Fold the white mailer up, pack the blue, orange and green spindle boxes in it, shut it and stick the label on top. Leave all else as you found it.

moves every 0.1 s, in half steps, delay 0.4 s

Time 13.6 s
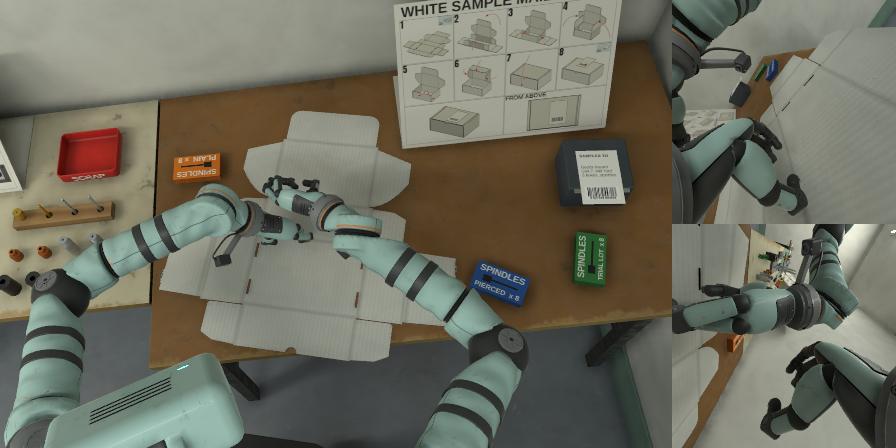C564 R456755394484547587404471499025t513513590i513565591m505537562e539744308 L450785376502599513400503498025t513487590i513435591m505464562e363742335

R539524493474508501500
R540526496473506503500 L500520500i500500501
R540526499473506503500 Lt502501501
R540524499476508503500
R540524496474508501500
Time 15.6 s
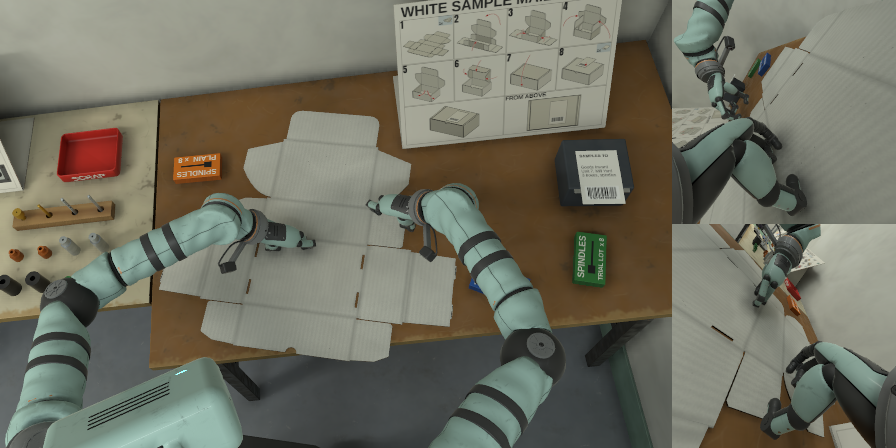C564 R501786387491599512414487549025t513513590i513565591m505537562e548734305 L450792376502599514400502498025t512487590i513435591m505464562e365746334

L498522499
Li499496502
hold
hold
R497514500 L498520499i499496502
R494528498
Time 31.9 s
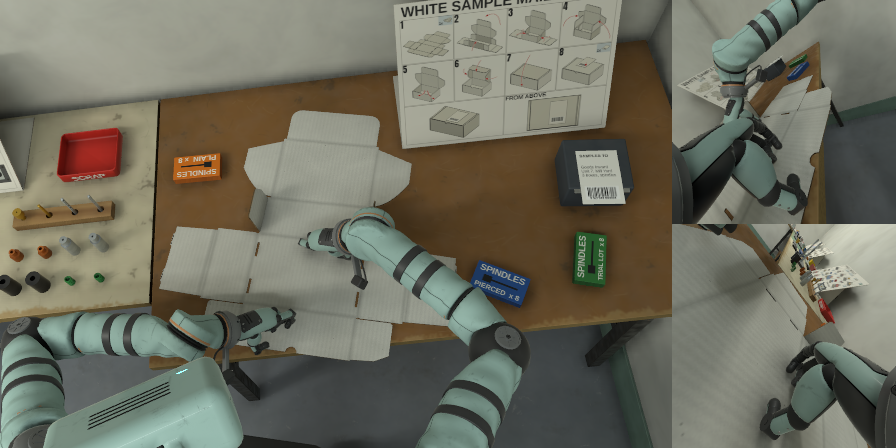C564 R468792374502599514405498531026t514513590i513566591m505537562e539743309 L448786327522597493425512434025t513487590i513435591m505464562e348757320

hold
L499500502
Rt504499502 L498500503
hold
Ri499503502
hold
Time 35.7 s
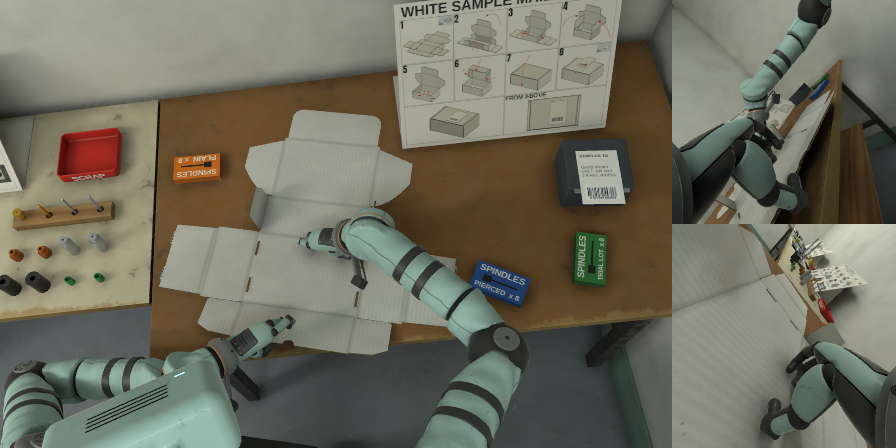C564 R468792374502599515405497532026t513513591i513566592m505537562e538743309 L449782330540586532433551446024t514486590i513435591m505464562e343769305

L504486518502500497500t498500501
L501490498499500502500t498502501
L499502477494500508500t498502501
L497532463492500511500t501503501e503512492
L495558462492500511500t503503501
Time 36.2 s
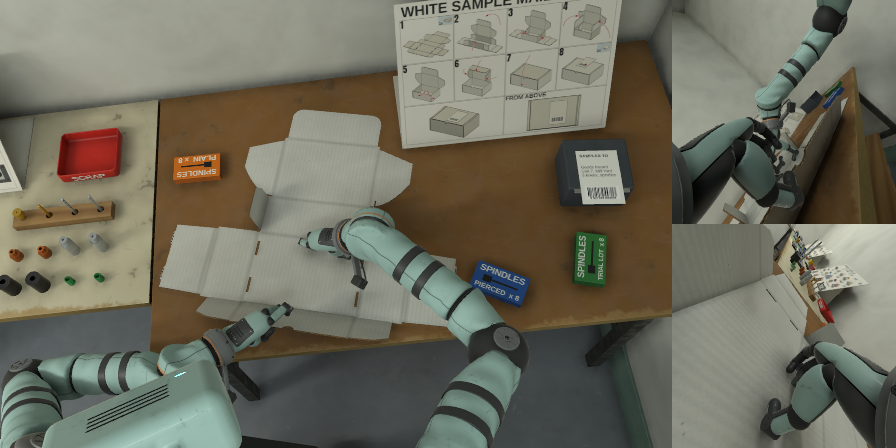C564 R468792374502599515405498531026t513513591i513566592m505537562e538743309 L450775334545581537437558449021t512482588i513435591m505464562e342768305

Rt504502501i500499500 L497564476490500510500
L500554493490502510500
L503530507
Ri500498501 L503508517499500502500
L503498524
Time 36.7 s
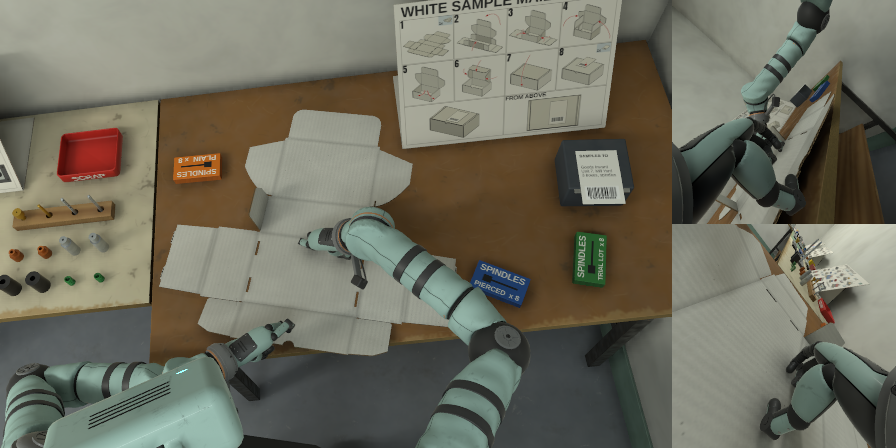C564 R468792374502599514405498531026t513513591i513566592m505537562e538743309 L449784327539587532433550445024t512486590i513435591m505464562e343770303

L503498527
R501518496 L503496524
L504484522499502502500
Ri501497501 L506458526493506510500e510452561
Rt505502502 L506440533490512515500
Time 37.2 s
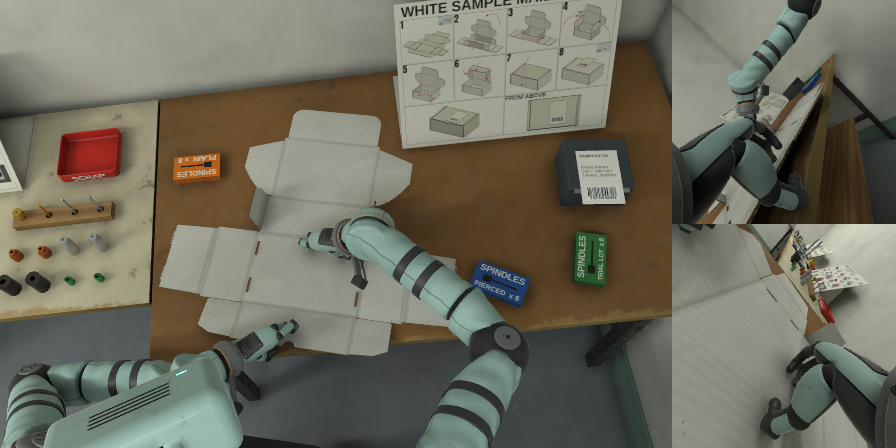C564 R468792374502599515405498531026t513513590i513566591m505537562e538743309 L449789329535589528431545444026t515487590i513435591m505464562e344771304

L502440546491520513500
L498452558494526508500t498499500
L493464569498528503500
Ri500497501 L488480572500532500500
Rt504500502 L487500574498534499500t496498499
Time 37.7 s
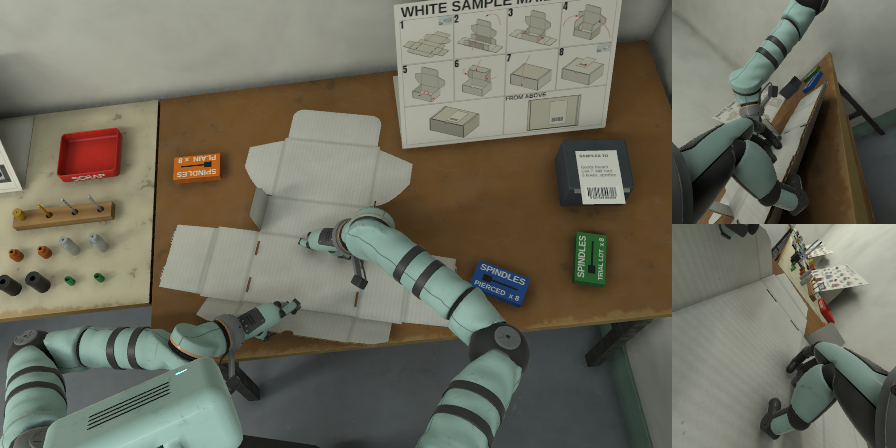C564 R468792374502599514405498531026t513513590i513566591m505537562e538743309 L450781337530593522424537447026t515487591i513435591m505464562e346761316

L491516572500532497500
L494524560501524498500
L496524544502516501500t496500500
L498516523
L495502504500500500500
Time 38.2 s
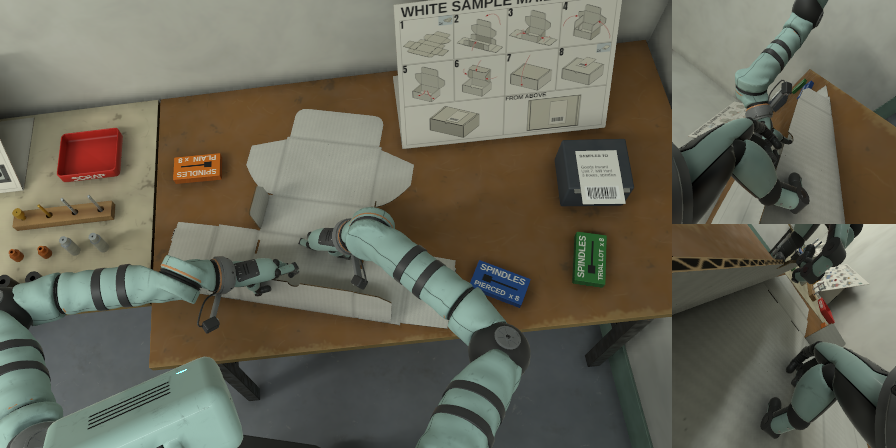C564 R468792374502599515405498531025t513514590i513565591m505537562e539743309 L449777354532594510411534470025t515486590i513435591m505464562e342736327

L486482475501490496500t493502500
L476464451502482494500t492503500
Rt505500502 L463458442499480502500
Ri500499501 L451462445497482510500
L443462457498484520500t497500500
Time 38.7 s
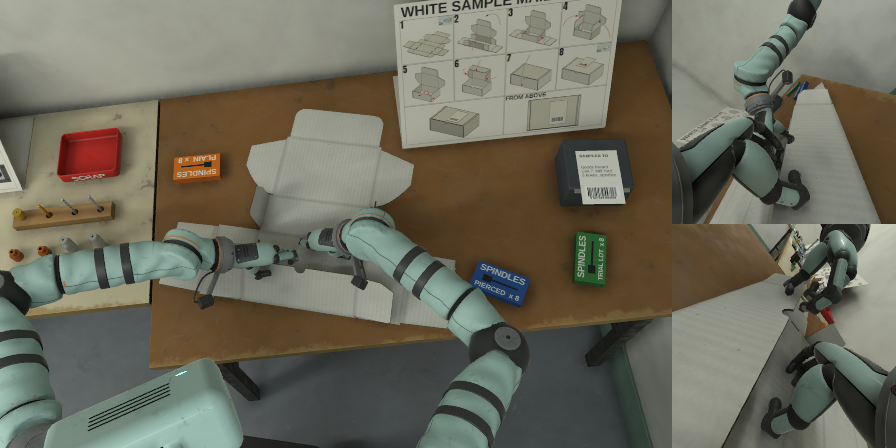C564 R468792374502599515405497531024t513514590i513565591m505537562e538743309 L447779360533594508409534477023t515485590i513435591m505464562e345728331

L432464468497488528500t498500500
L417472478505490531500t503500501
Ri500500501 L420480485510492527500t505500501
L453490491507496515500
L487496498
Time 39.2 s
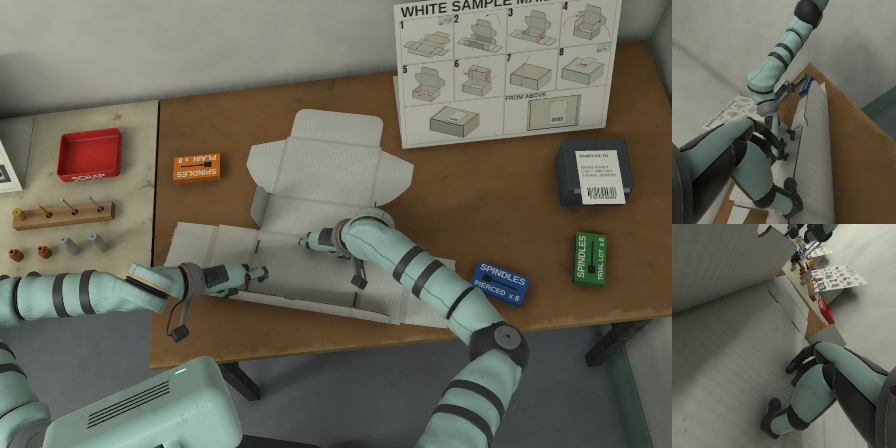C564 R468792374502599514405498531025t513513590i513565591m505537562e539743309 L434769348523596513412526461026t508487590i513435591m505464562e332726322

Rt505499502
hold
hold
Ri500501502
hold
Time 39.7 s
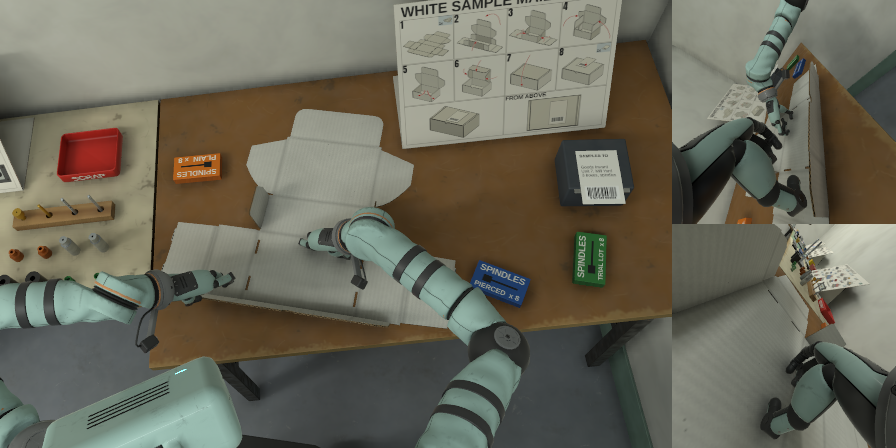C564 R468792374502599514405498531025t513514590i513565591m505537562e539743309 L420766345508598519410515458026t513487591i513435591m505464562e324714314

L501498498
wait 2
L500510500503500500500i500498500
Rt505499503 L500522500506500499500t500505502i499493503
Ri500502502 L500528500506502499500t500511508i499488510
L500526500506502499500t500513512i500487512
L500526500506502499500t501510509
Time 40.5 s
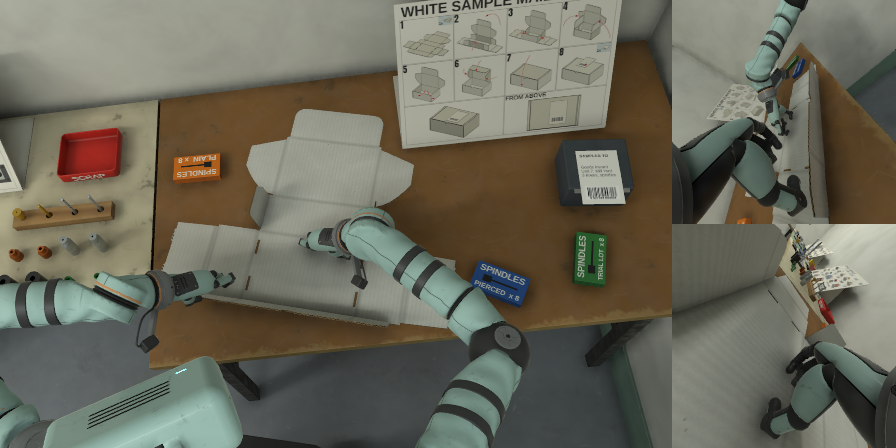C564 R468792374502599514405498531025t513514590i513565591m505537562e539743309 L420766345508598519410515458026t513487591i513435591m505464562e324714314

L500526500506502499500t500505504
Rt505498503 L500526500506502499500
Rt504498503 L502528501506500499500t500501501
L503534510504500501500
L504536522
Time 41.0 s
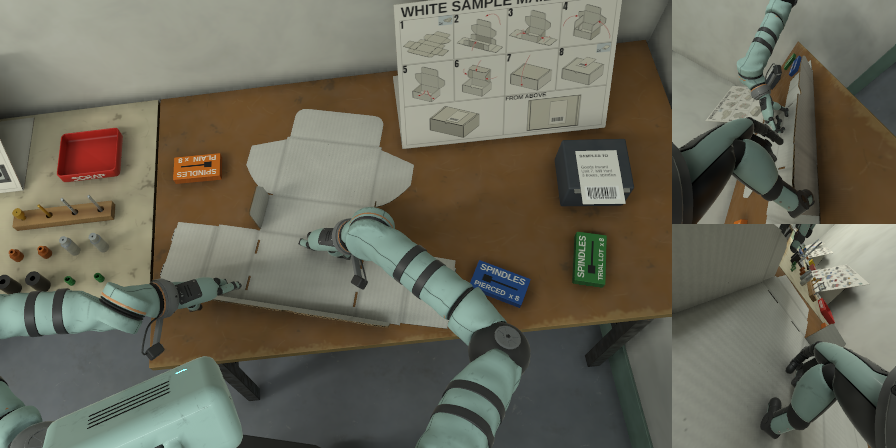C564 R468792374502599514405498531025t513514590i513565591m505537562e539743309 L420774345509597524410518461048t513501603i513419604m505464562e324720313

Ri499503502 L505514538498500499500
L507488549495502494500
Rt504497503 L512478553493502490500
L518478550492502487500
L530480544489504487500t499499500
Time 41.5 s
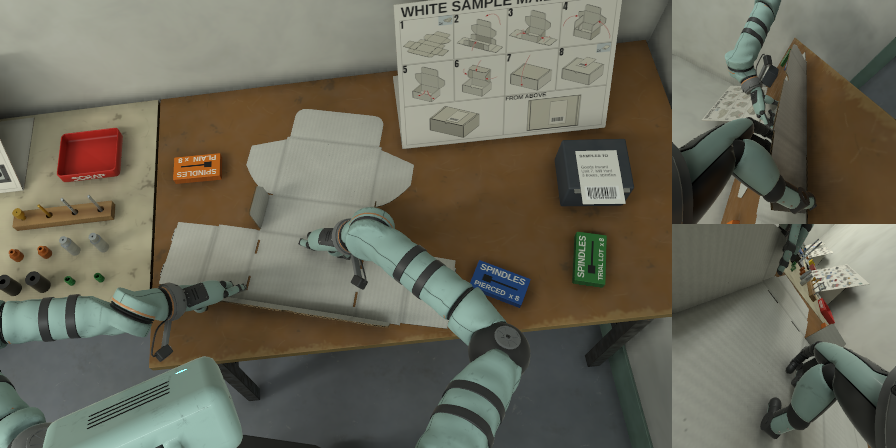C564 R468792374502599514405498531025t513514590i513565591m505537562e539743309 L421783349510596527410520462049t513503604i513419604m505464562e325728313

L541480536487506491500e538476539
L550482523486510492500e541472542
L555484509486514495500t499497500
Ri499504502 L558490495492518501500t499497500
L557494482494522508500
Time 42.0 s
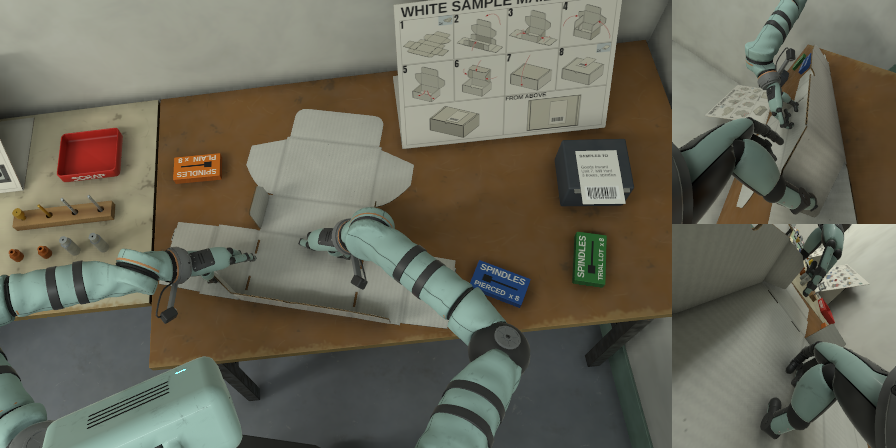C564 R468792374502599514405498531025t513514590i513565591m505537562e539743309 L426778362520596518411525463050t513504604i513419604m505464562e330723320

L551500470495524511500t500498500
L546506464498524513500t500498500
L537510462498522513500
Rt504496503i499504502 L528512461497520510500t501499500
L521514463499518509500
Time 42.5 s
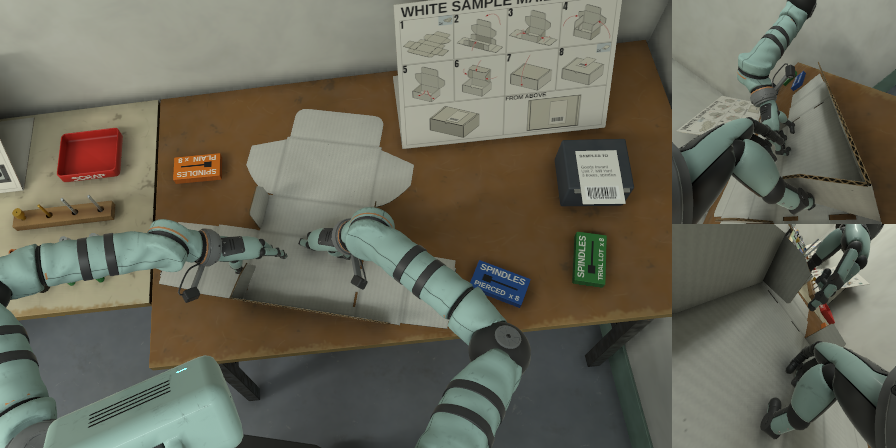C564 R468792374502599514405498531025t513514590i513565591m505537562e539743309 L441775361521598505405521476048t512502604i513419604m505464562e342718330

Ri499505502 L517514466499516509500
L511508478499510504500t502500500
L502498494
L482474519500496493500
Rt504495503 L463452542500494483500
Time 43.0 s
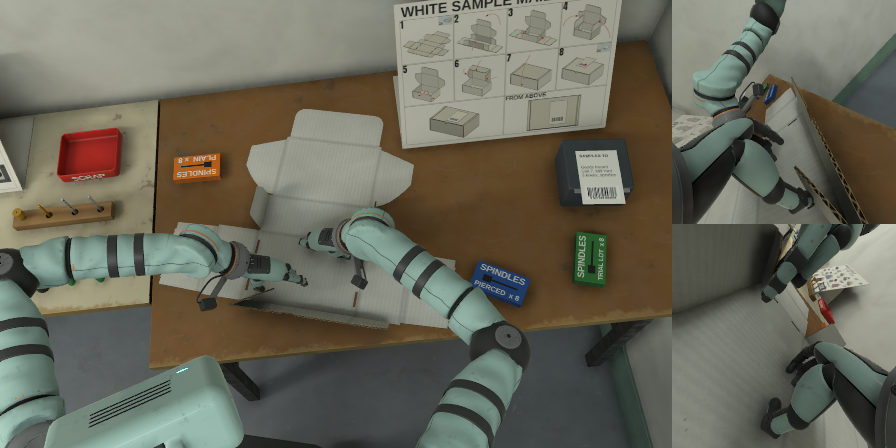C564 R468792374502599514405498531025t513514590i513565591m505537562e539743309 L449779351510599501401510495047t512501604i513419604m505464562e352719336

L445444539501496478500t501501500
L433444528501496481500t500501500
L429454531499498487500
L433468543
L435480557500500503500
